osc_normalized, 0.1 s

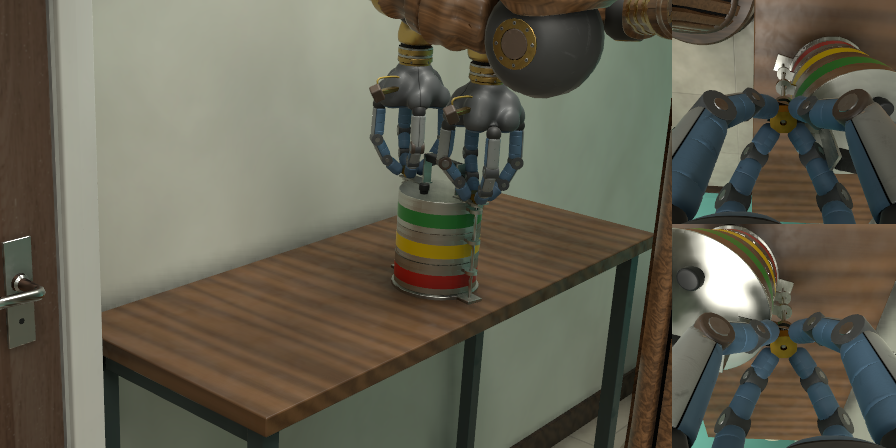R 585 -235 195, 0 0 -100, 73 -69 0, 21, tips 0 -20 179, 20 0 179, 0 21 179, -21 0 179. L 414 -192 195, 1 0 -100, 66 75 1, 21, tips 0 20 179, 21 0 179, 0 -20 179, -20 0 179. Camera -506 1327 711, 59 -74 -32, -77 -63 4

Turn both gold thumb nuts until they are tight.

[0.000, 0.000, 0.000, 0.000, 0.000, 0.000, 0.96, 0.000, 0.004, -0.009, -0.017, 0.000, -0.009, 0.000, -0.007, -0.009, 0.012, 0.000, -0.014, 0.000, 0.000, 0.000, 0.000, 0.000, 0.000, 0.96, 0.000, 0.024, 0.018, 0.031, 0.000, 0.024, 0.000, -0.037, 0.024, -0.036, 0.000, 0.024]
